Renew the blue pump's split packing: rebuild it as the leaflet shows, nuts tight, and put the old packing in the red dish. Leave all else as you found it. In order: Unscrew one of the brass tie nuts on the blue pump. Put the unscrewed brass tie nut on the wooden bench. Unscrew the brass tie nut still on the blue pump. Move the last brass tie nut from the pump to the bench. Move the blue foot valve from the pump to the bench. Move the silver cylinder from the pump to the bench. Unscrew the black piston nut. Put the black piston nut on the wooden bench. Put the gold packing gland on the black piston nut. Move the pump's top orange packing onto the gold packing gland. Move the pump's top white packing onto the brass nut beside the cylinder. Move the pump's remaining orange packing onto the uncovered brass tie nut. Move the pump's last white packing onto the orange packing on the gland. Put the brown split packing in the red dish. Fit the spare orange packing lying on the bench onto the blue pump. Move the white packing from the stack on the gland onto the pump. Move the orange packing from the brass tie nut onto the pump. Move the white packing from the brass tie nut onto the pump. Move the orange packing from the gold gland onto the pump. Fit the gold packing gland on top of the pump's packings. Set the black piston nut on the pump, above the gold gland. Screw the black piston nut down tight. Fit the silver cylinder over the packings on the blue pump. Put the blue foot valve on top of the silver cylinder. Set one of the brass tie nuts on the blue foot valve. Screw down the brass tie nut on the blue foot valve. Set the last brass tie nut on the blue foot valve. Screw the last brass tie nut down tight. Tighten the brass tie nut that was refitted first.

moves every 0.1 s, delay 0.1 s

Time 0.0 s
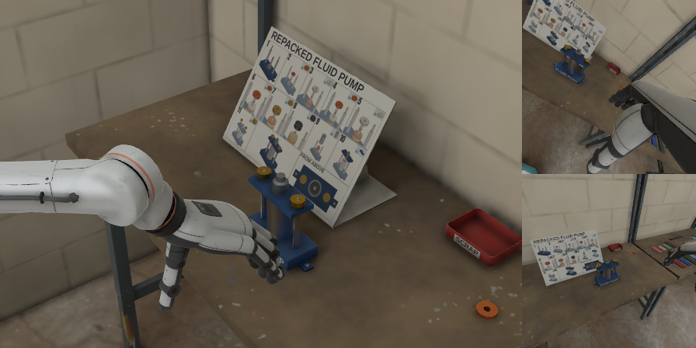C538 R483721466500600500586500551136t521485675i530648677m506649678r482650673l460647646e354666442

hold
B504500500
B514498500
B528496500
B541495500
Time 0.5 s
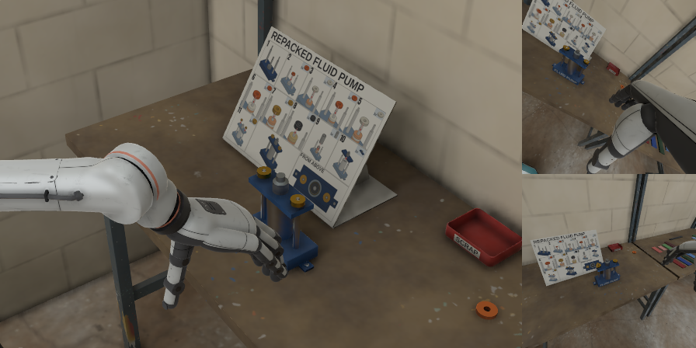C538 R486720467500600500586500551136t521484675i530648677m506649678r482650673l460647646e357666443

B550494499
B557493499
B559492500
B559492500
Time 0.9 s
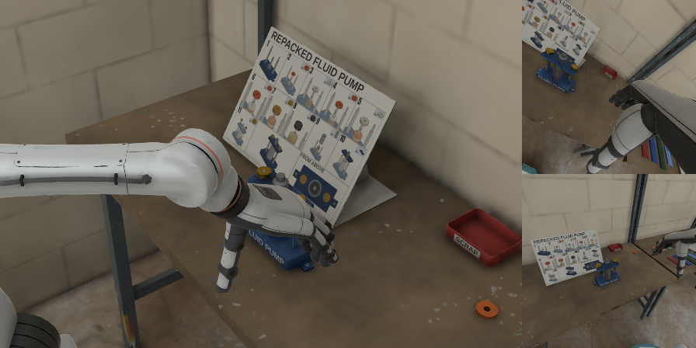C538 R508721477500600500586500551136t521484675i530648677m506649678r482650673l460647646e376666452

B556493499
B548494499
B538495500
B525497500
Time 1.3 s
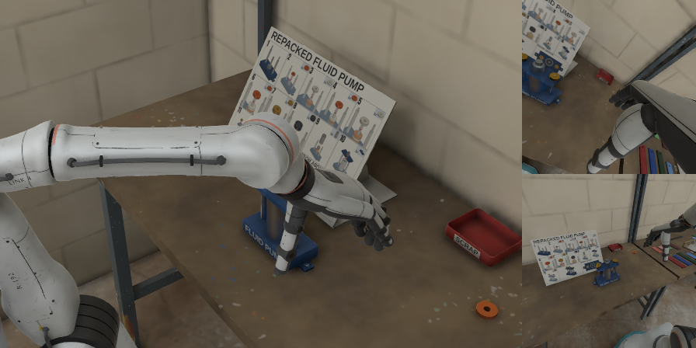C538 R528721485500600500586501551136t521484675i530648677m506649678r482650673l460647646e399665462

B511499500
hold
hold
hold
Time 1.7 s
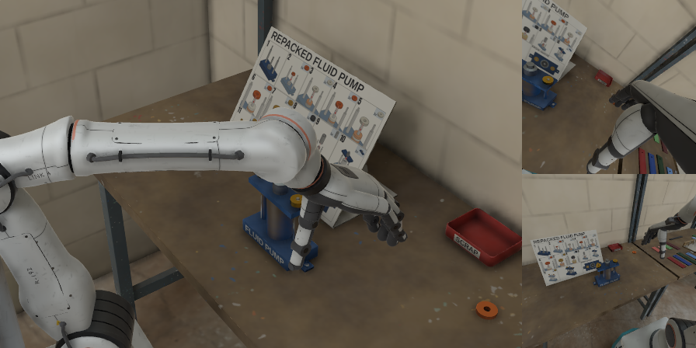C538 R533721488500600500586500551136t521484675i530648677m506649678r482650673l460647646e405666464

hold
hold
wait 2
Rr500499500
Ri501500500m501500500r500478502l501493503
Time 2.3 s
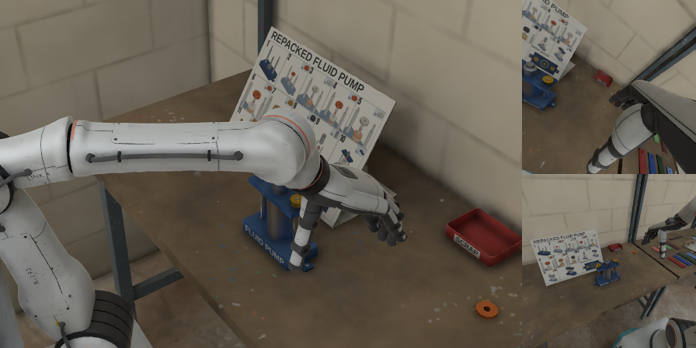C538 R533721488500600500586500551136t521484675i530648677m506649678r482650673l460647646e405666464

Ri503500500m502500500r501439488l503462509
Ri503500500m503500500r503415448l509420487
Rr503439426l509420447
Rr502476446l505457436
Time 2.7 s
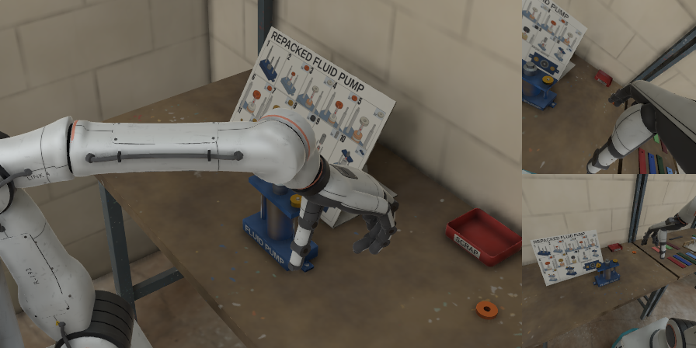C538 R533721488500600500586500551136t521484675i533648677m508649678r484565636l467577644e405666464

Rl501493461
Rr501500497l501501488
R500500501t500501500i501496501m500498500r500501494l501502494
R497500510500499500500t500507501i501490501m500493500
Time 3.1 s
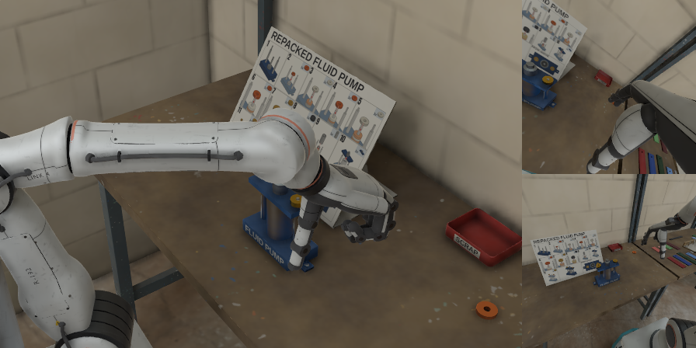C538 R533721488500600500586500551136t521484675i533648677m509649678r486556599l470554589e405666464

R494500522500497500500t500512501i500486500m500488500r500501496l500501497
R491500535500496500500t500515501i500489500m500488500
R488501545500495500500t500513500i500489500m500488500
R487501550501494500500t500512500i500487500m500488500
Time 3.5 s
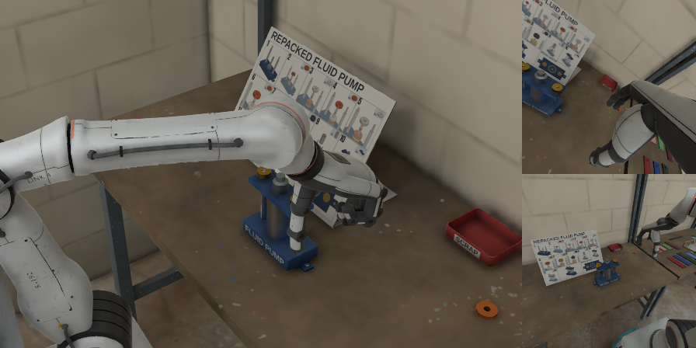C538 R531721500500600499584501555113t522500677i534632678m509635678r486557594l470555585e405666461

R487500551501494500500t500513500i500488500m500488500
R487500551501494500500t500513500i500488500m500488500
R486501551502494500500t500511500i500488500m500488500
R487503549502494500500t500510500i500488500m500488500
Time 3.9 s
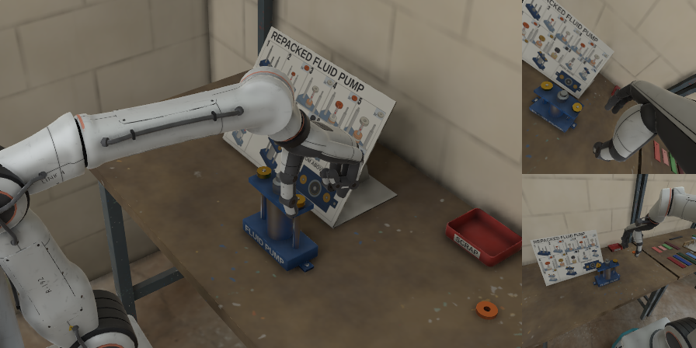C538 R525721522500600498578501562080t522516677i534615678m509619678r486557594l470555585e409665454

R488505546502494500500t500509500i500488500m500488500
R491512535502495500500t500509500i500489500m500488500
R494520522502496500500t500509500i500495500m500489500
R498519510502497500500t500508500i500497500m500495500
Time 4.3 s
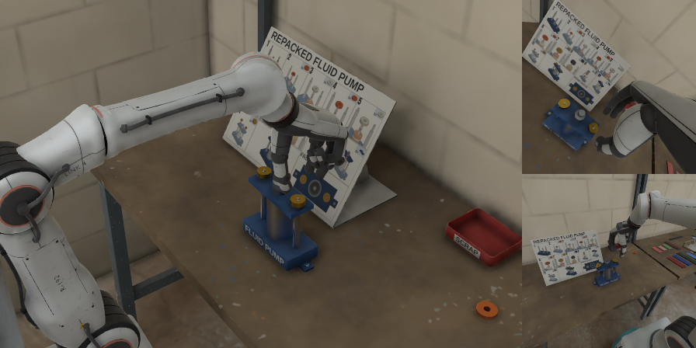C538 R521725540500600499573501568053t522528677i534600678m509603678r486557594l470555585e417663453

R500514502t500503500m500497500
R500508499t500499500m500499500
Rt500504499i500497499m500496499r500500499l500500499
Rt500501500i500499500m500499500r500500499l501500500
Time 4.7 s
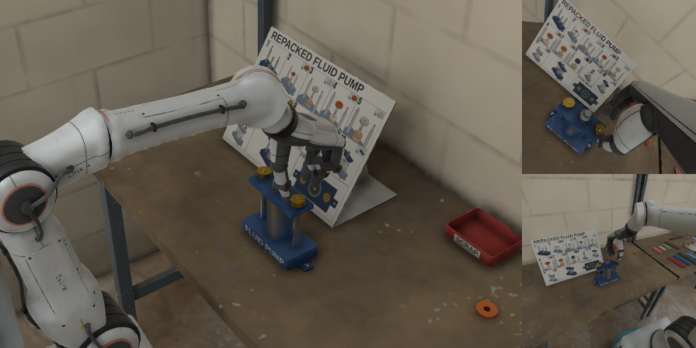C538 R520731542500600500572500570045t522532677i534598678m509599678r486557594l470555585e418663453

R501500499t500503500i500499500m500499500
Rt500500501i500501500m500501500r500500501
Ri500501500
hold
hold
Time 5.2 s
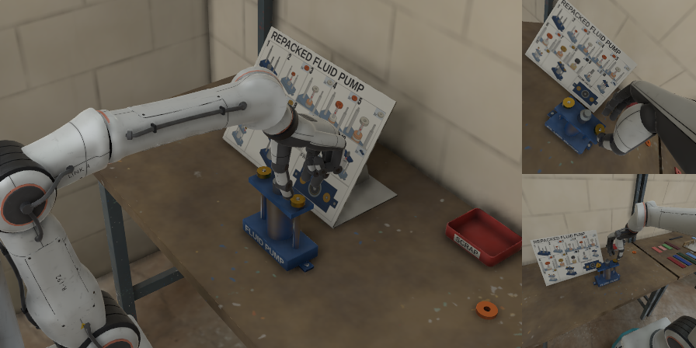C538 R521731542500600500572500570041t522535677i534597678m509597678r486557594l470555585e417663453

hold
hold
R499499499t500500499
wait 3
R499508498
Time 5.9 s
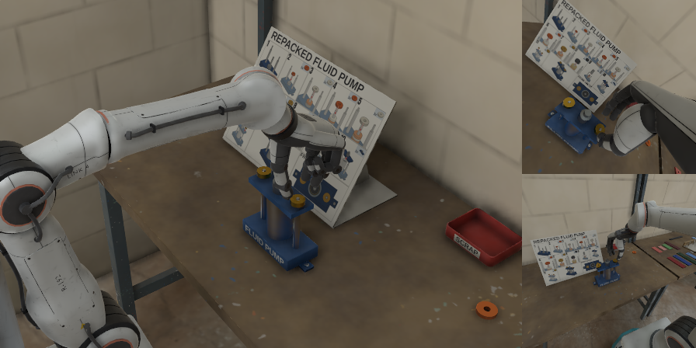C538 R520731542500600500572500570042t522535676i534598678m509598678r486557594l470555585e417663453

R498517497
R499518498
R500515499
R500508499
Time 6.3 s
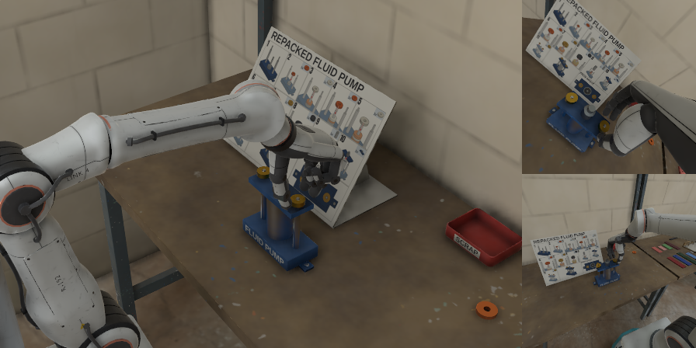C538 R520737541500600500572500570042t522534676i534598678m509598678r486557594l470555585e417663453

hold
hold
hold
R498499512500499500500
R498498522
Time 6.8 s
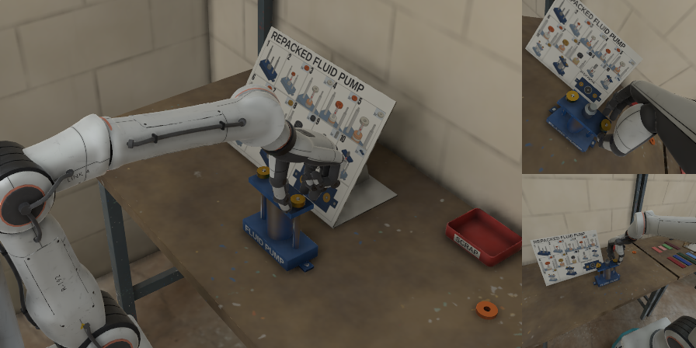C538 R520739541500600500572500570042t522534676i534598678m509598678r486557594l470555585e417663453

R503499508
R510499489
R517499485
R523499492t497503500
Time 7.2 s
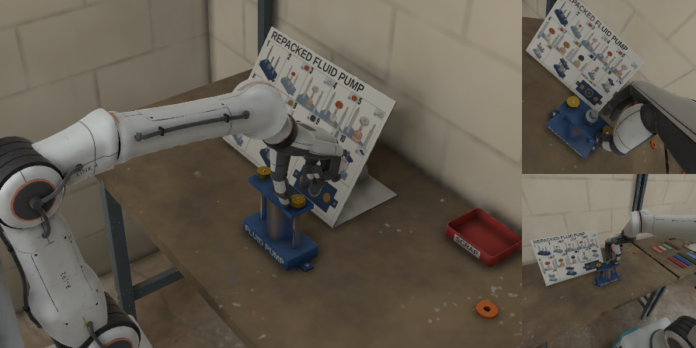C538 R520738545500600500571500570044t523533676i534598678m509598678r486557594l470555585e420662455

R522499505t496506500
R517499516t498509499
R505500521t502512499
R492500522t506511499
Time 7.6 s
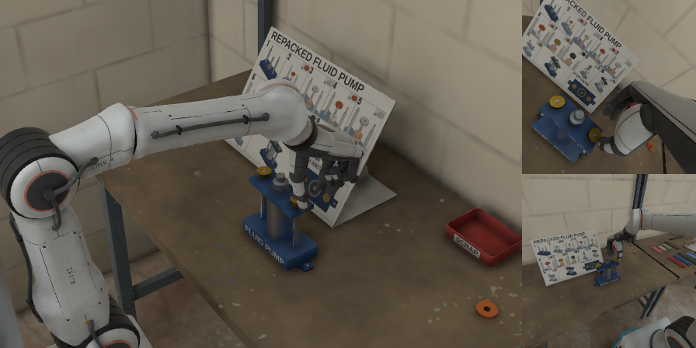C538 R530738545500600500571500571047t515529677i534598678m509598678r486557594l470555585e426661460

R481499514t508506500
R476499503t508498501
R480499489t504495501
R487500480500500500500t502491501
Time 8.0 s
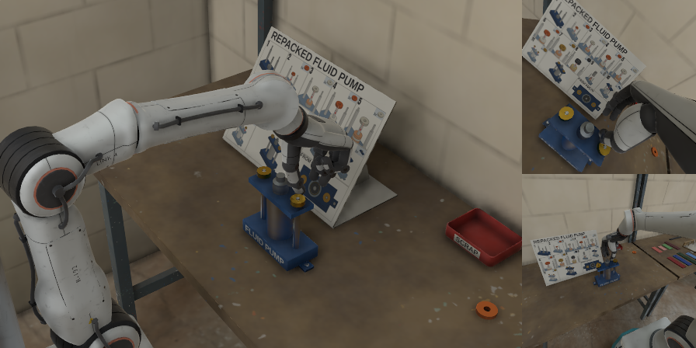C538 R524738551500600500571500570032t523545675i534598678m509598678r486557594l470555585e425662458

R499499477t498492501
R511500479t495492501
R520500487t493495501
R524500499t492501500
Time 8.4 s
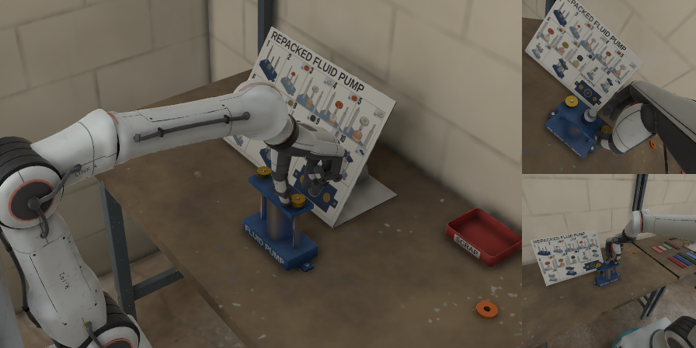C538 R522738543500600500571500570045t527532677i534598678m509598678r486557594l470555585e420662455

R520499511t494505499
R511500520t498509498
R498499522t502510498
R486499518t507509499
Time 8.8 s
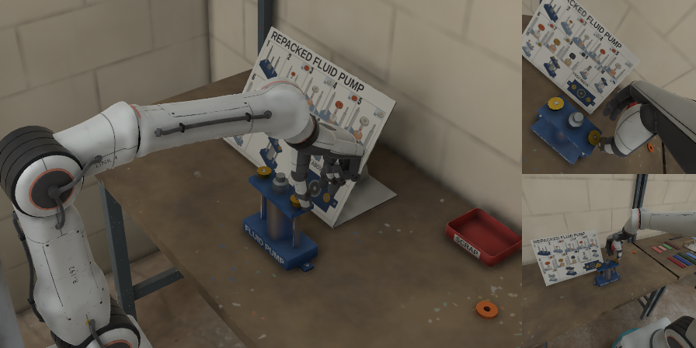C538 R530738545500600500571501571049t515528677i534598678m509598678r486557594l470555585e427661460

R478499508t511505501
R475499497t514497502
R482500484t509492502
R492500477t504487503
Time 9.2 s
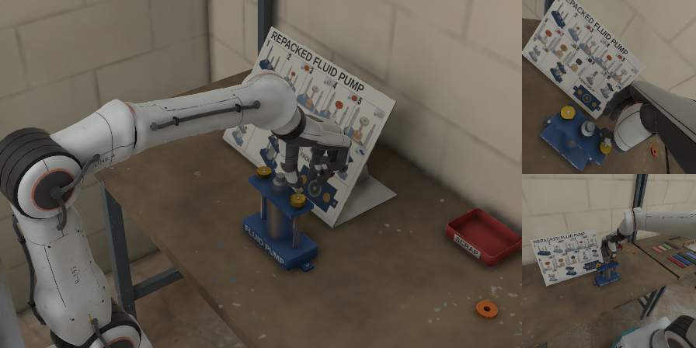C538 R523738551501600500571500571029t522547674i534598678m509598678r486557594l470555585e424662458

R505500477t498487503
R516500482t494490502
R522500494t492495500
R523500506t492501499
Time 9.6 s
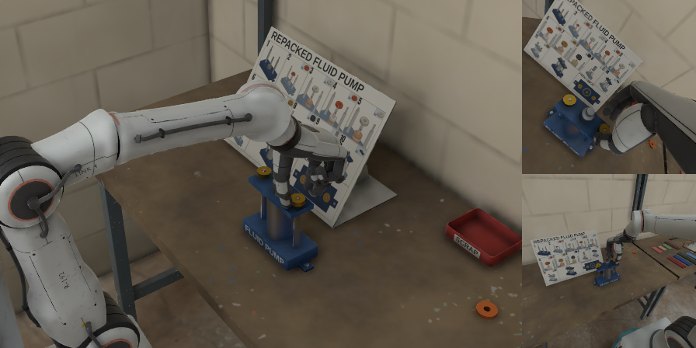C538 R523738543500600500571500570048t529529678i534598678m509598678r486557594l470555585e420662455

R515500516t494507499
R505499522t499512499
R492498521t505514499
R481499514t510512499
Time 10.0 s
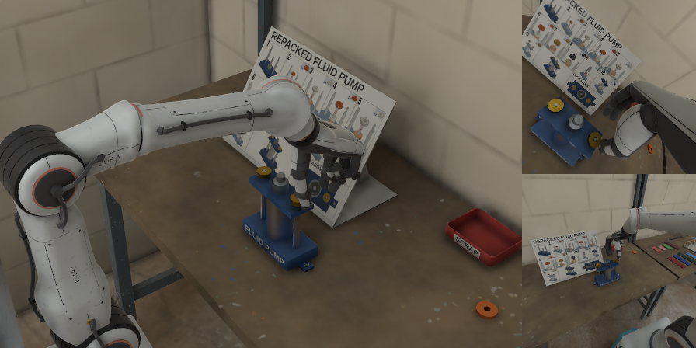C538 R530738546500600499571501571053t513524677i534598678m509598678r486557594l470555585e427661460

R475499502t516507500
R475499491t517496502
R487500480t508490503
R499500475t503488503
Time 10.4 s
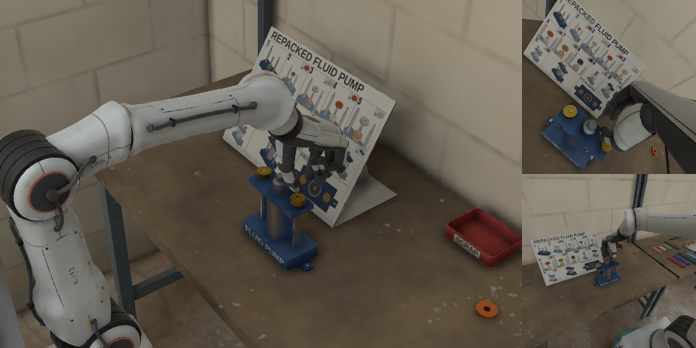C538 R522738550501600500571500571030t525546674i534598678m509598678r486557594l470555585e423662457

R512500481t498491502
R521500488t493493501
R523500501t492499500
R520499512t491506499
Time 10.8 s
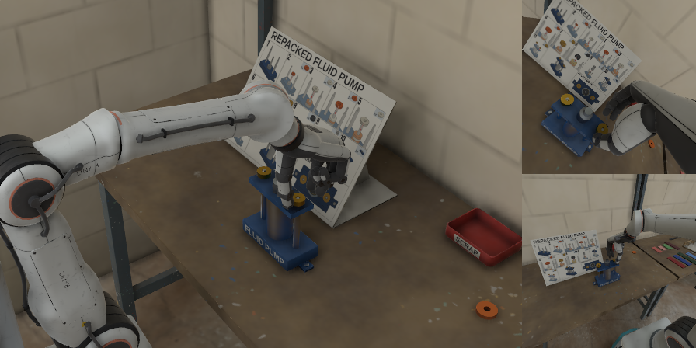C538 R524738542500600500571500570050t529527678i534598678m509598678r486557594l470555585e421662456

R509500520t496511499
R497500523t502513499
R484500517t506509499
R477499507t512505500
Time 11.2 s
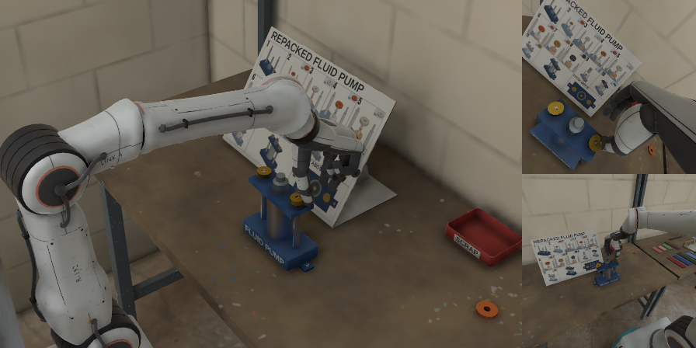C538 R530738549500600499570501571042t511534676i534598678m509598678r486557594l470555585e428661461

R477499493t508496501
R483500482t504492501
R496500478t500492501
R508500478t497493501
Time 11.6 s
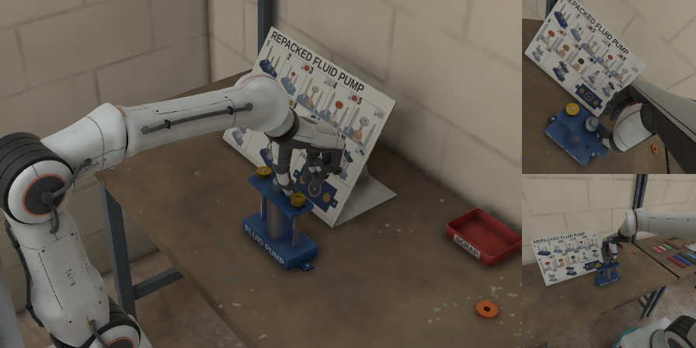C538 R521738548501600500571500570037t526540676i534598678m509598678r486557594l470555585e422662455

R518500485t495496501
R521500492t495501500
R512500492t496505499
R498499488t499506499
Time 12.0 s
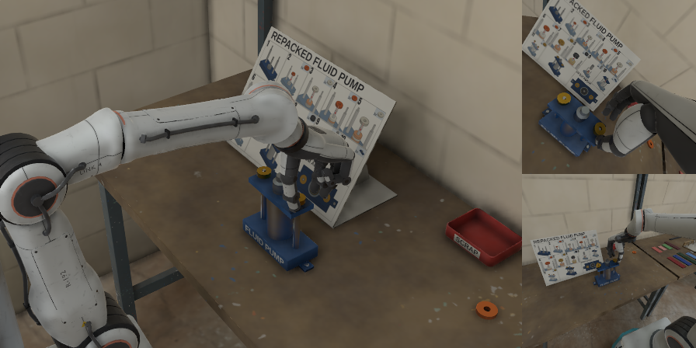C538 R526738542500600500571500570048t522529677i534598678m509598678r486557594l470555585e421662457

R484499494
R478500504
R484500506
hold
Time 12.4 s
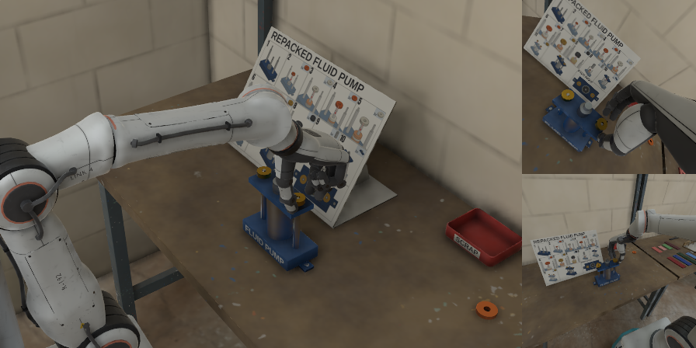C538 R523738540500600500571500570042t521534676i534598678m509598678r486557594l470555585e417663454

R500500500
hold
Rt501502500i500498500m500498500
Rt501504500i500496500m500496500
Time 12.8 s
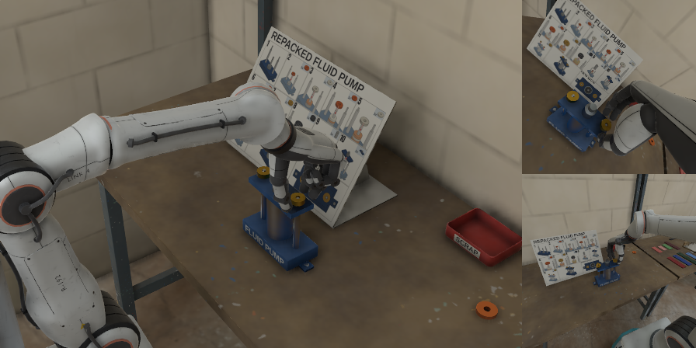C538 R520738541500600500571500570042t521535676i534598678m509598678r486557594l470555585e417663453

Rt500504500i500495500m500496500
Rt500504500i500495500m500496500
Rt500504500i500495500m500496500
Rt500504500i500495500m500496500
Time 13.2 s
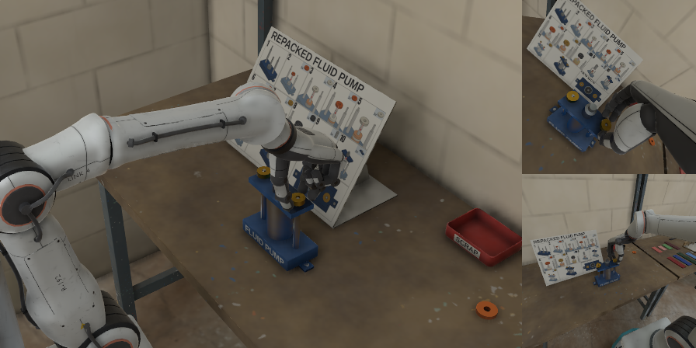C538 R520738541500600500571500570033t521539676i534592678m509593678r486557594l470555585e417663453

Rt500504500i500495500m500496500
Rt500499500i500495500m500496500
Ri500495500m500496500
Ri500500499m500496500
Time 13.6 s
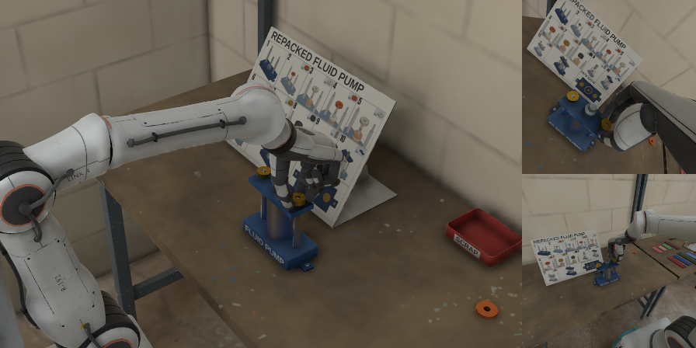C538 R520738541500600500571500570024t521542677i534587678m509588678r486557594l470555585e417663453

Ri500501500m500496500
Rt500501500i500499500m500501500
Rt500506499i499496499m500499499r500500498l500500499
Rt501509498i499495498m500498498r500500496l500500496
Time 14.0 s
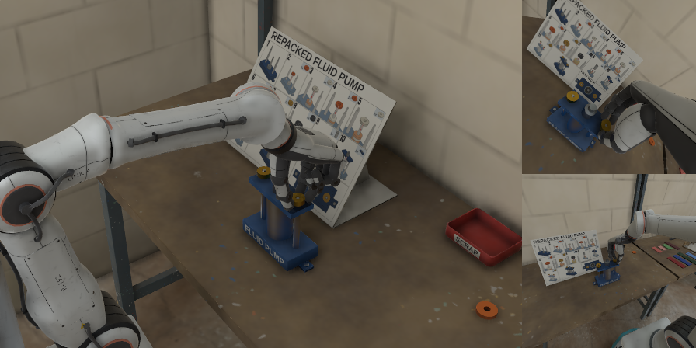C538 R520738541500600500571500570024t521540677i534587678m509585678r486557594l470555585e417663453

R500499499500499500500t501507499i499496499m500497499r500500496l501500496
R500499499500492500500t501508498i499496499m500497499r500500496l501501496
R500499500500485500500t501509498i499495499m500496499r500500496l501501496
R500498500500482500500t501509498i499494499r500500496
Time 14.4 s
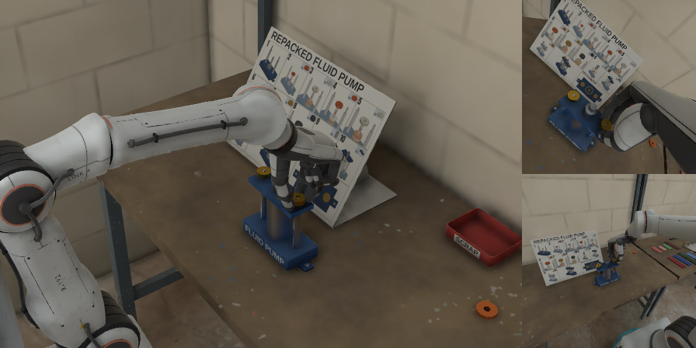C538 R520738541500600500567500574022t521542676i534585678m509585677r486557590l470556581e417663454

R500497499500482500500t501510497i499493498m500495498r500501496l500501497
R500496499500482501500t501512497r500501496l500501497
R500493499501483501500i499493498m500495498r499501496l500501497
R500484499501490501500i499493498r499501497l500501497
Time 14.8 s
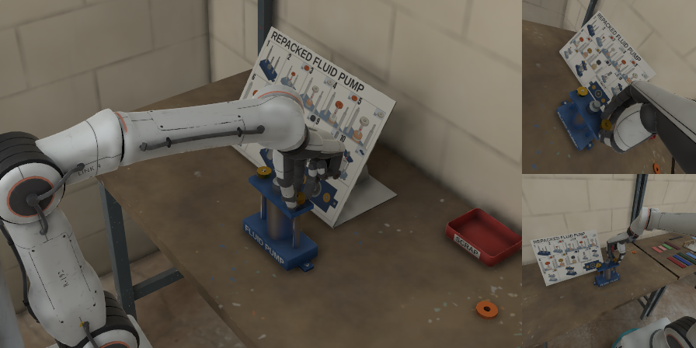C538 R520737541501600499544500590021t521543676i534585678m509585677r486557584l470557576e421662458

R501477497500498500500r499501497
R506476489500504500500r500502498l500501498
R511483479500508501500
R515501470500509501500
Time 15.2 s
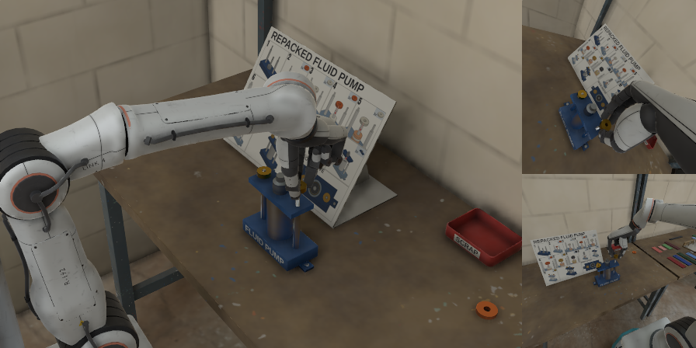C538 R520730540501600500537500593021t521543676i534585678m509585677r486558581l469559573e421662459

R517520467500509500500r499502499
R516533470499508500500
R514538473499508500500
R513539475499509500500
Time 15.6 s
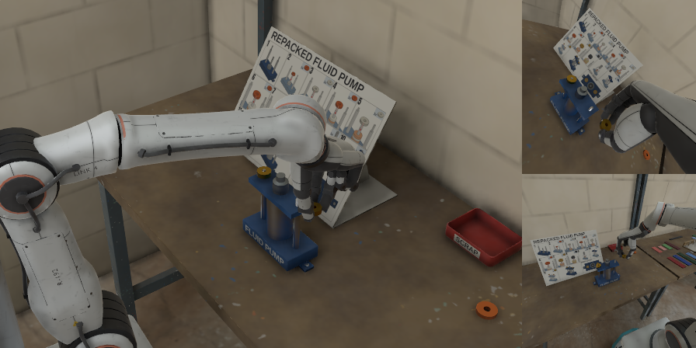C538 R527735526500600501550500586021t521543676i534585678m509585677r485560579l469559572e419662460

R513540475499509499500
R512540476499509499500
R511540478499508499500
R509541481500508499500
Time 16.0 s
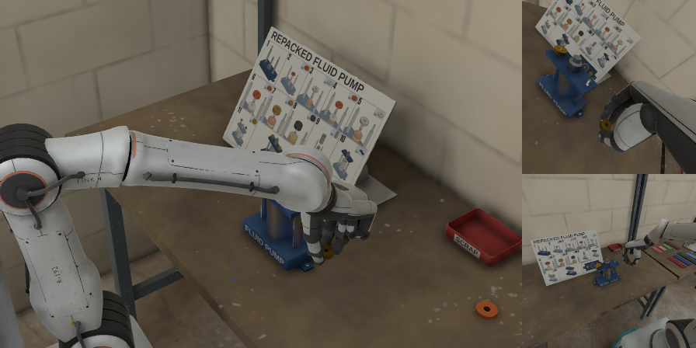C538 R533752515499600501561500579021t521543676i534585678m509585677r485561579l469559572e420662462

R507539486500508499500
R504533492499506499500
R501525496499504499500
R499513499
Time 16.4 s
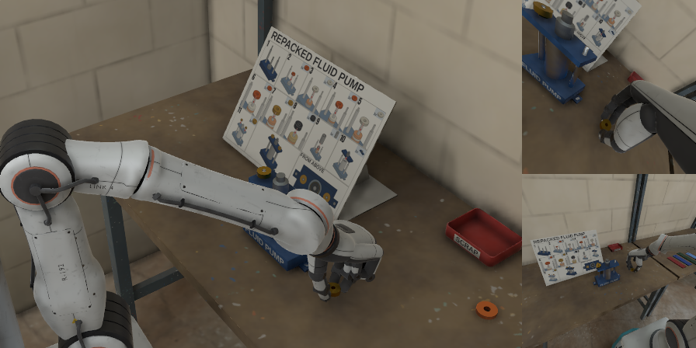C538 R536769509499600501570500572021t521543676i534585678m509585677r485561579l469559572e425661463

hold
R500499500
hold
hold
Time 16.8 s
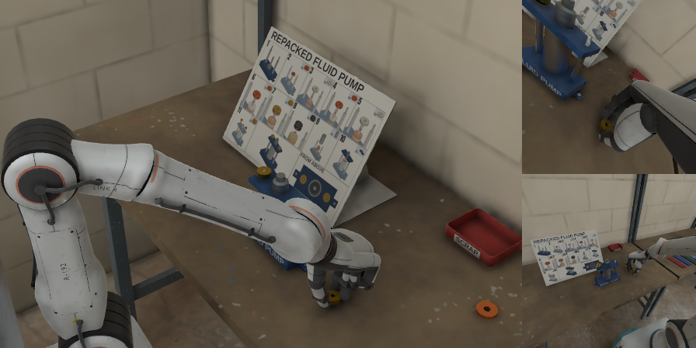C538 R536772509500600500571500571021t521543676i534585678m509585677r485561579l469559572e426661463

R500500500
R500501500
R499503499
R499503499
R500503500
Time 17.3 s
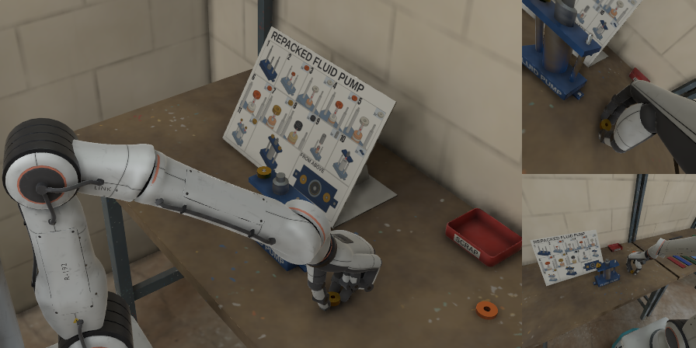C538 R536773509500600500571500571021t521543676i534585678m509585677r485561579l469559572e427661464

R500503500
R500503500
R500500500
hold
hold
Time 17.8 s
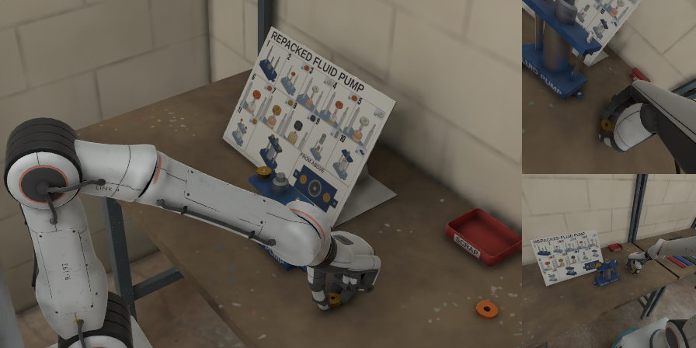C538 R536774509500600500571500571021t521543676i534585678m509584677r485561579l469559572e427661464

R499500499
hold
hold
Rt501507499i499496499m500497499
Rt500501500i500499500m500499500
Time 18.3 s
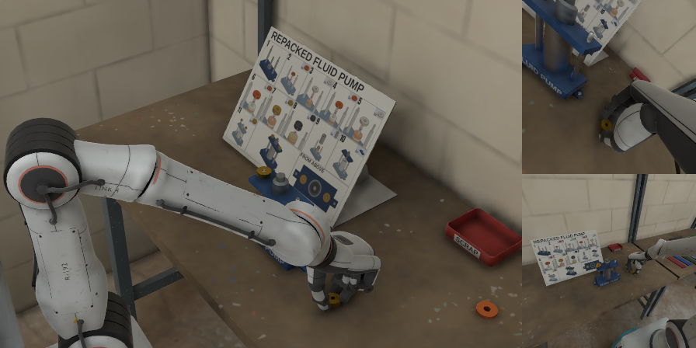C538 R536774509500600500571500571021t521543676i534585678m509585677r485561579l469559572e427661464

R500499500t500499500i500501500m500501500
Rt500499500i500502500m500502500
Rt500499500i500502500m500502500
Rt500498500i500503500m500503500
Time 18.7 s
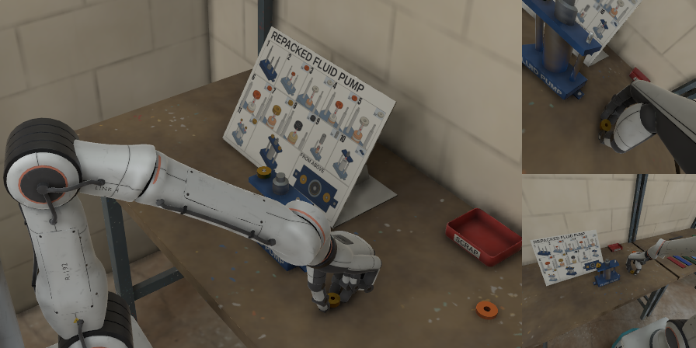C538 R536774509500600500571500571024t521540677i534586678m509586678r485561579l469559572e427661464

Rt500493500i500510500m500509500r500499502l501498503
Rt500493500i500511500m500510500r500499505l500498505
Rt500496500r501496507l501496506
Rt501500500m500503500r500498508l501498507
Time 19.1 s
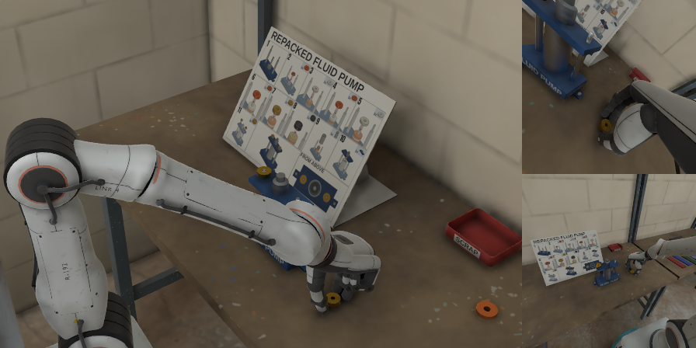C538 R536774509500600500571500571039t521535677i534596678m509595678r486559582l469557575e427661464

Rr500499506l501500505
Rm500501500r500501505l501501504
Rr500500503
Rr500500503l500500502
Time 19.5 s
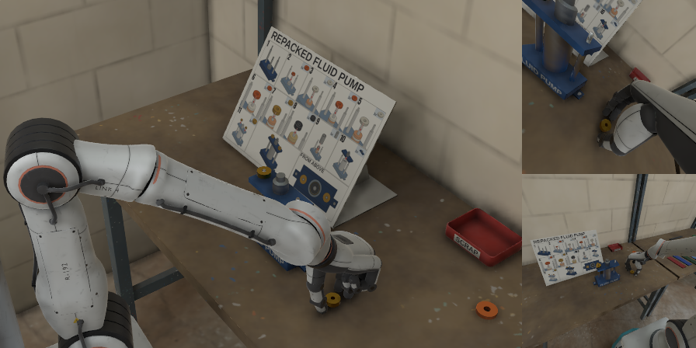C538 R536774509500600500571500571043t522534677i534599678m509598678r486557591l470556582e427661464

R499500499
hold
R500495500
R499484501500501500500
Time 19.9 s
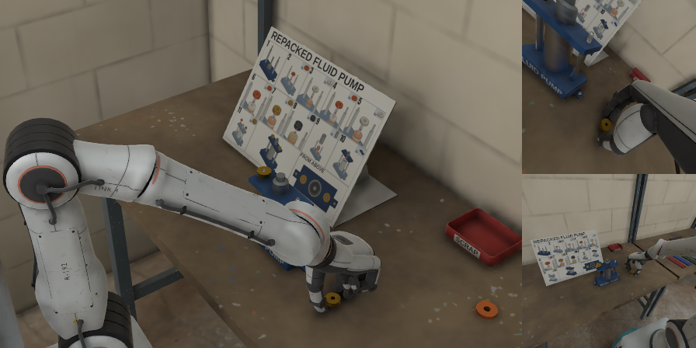C538 R536774509500600500571500571043t522535677i534599678m509598678r486557594l469556584e427661464

R498472503
R494462509500501500500
R491457515500502500500
R487457520500502501500
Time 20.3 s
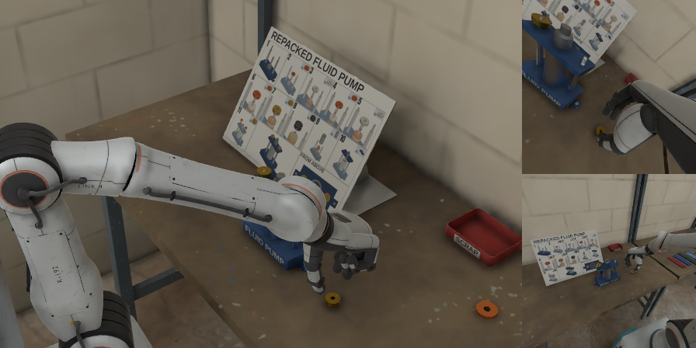C538 R534760512500600500572499569043t522535677i534599678m509598678r486557594l469556584e420662462

R486458523500502501500
R485460524500502500500
R484460526500502500500
R483461527500502501500
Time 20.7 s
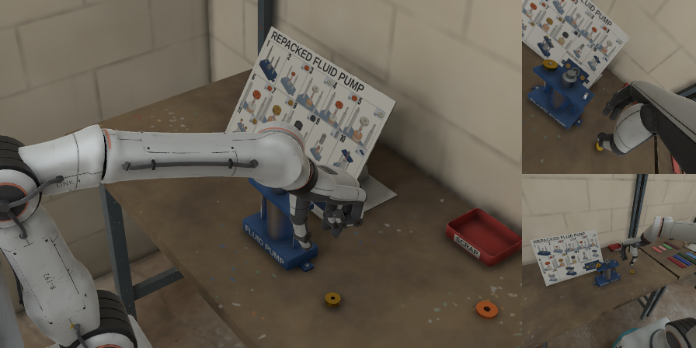C538 R528742522501600500574499567043t522535677i534599678m509598678r486557594l469556584e413664457

R482464530500502501500
R480472533501502501500
R477480537501502501500
R475487540
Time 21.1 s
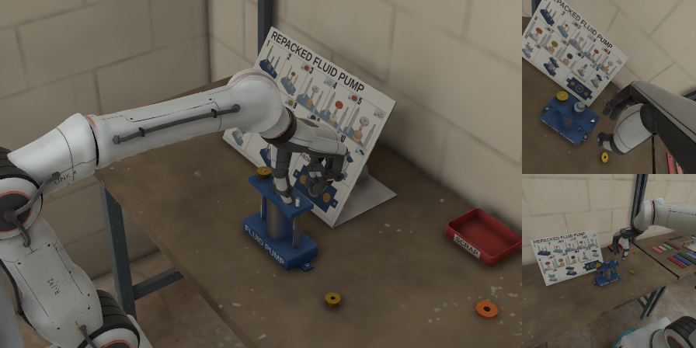C538 R521729534500600500577500564043t522535677i534599678m509598678r486557594l469556584e413664451

R474493543501501500500
R475498542501502501500
R476504539501502501500
R480513533501502500500
